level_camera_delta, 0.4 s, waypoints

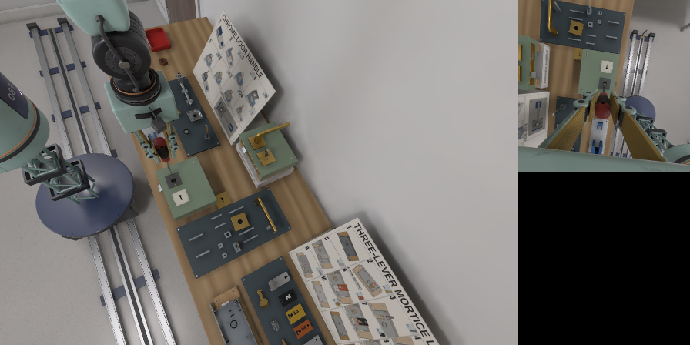R -183 661 336, 1 100 -8, -89 -3 -46, 31. Base. Camera 891, 13 91 40, 99 -14 0

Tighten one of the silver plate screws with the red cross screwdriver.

R493502493503600495469 B500500500
